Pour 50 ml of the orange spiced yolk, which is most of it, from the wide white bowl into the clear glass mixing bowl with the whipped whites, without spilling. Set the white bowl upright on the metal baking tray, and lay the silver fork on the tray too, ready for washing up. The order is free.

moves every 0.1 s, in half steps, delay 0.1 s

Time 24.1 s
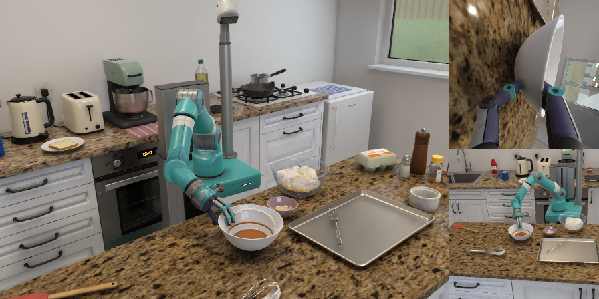C521 R498650504569551449541414470000t500490621i510504622m490504622e469581586

R500474500497500497500
R500484500
hold
hold
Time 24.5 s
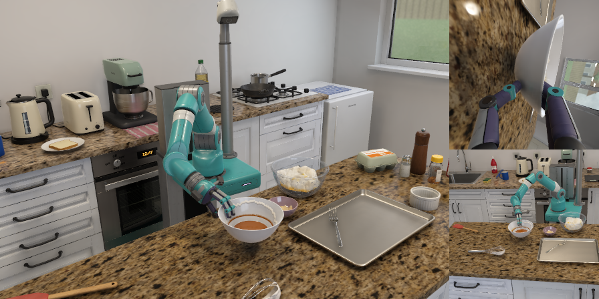C521 R498646504569550448540413470000t500490621i510504622m490504622e469580587

hold
R499492504499498498500
R500482506499496498500
R505468512499492498500
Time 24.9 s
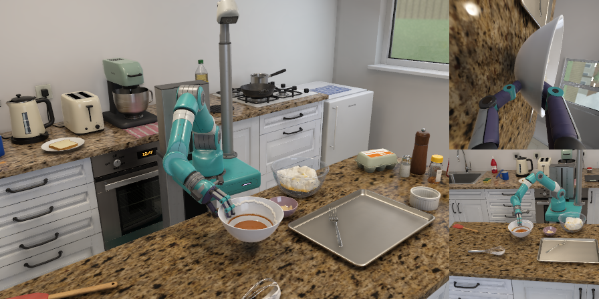C521 R498645505570550449540413471000t500490621i510504622m490504622e469579587

R507454517498488499500
R514440521498482499500
R523436526499478498500
R530442532499474498500
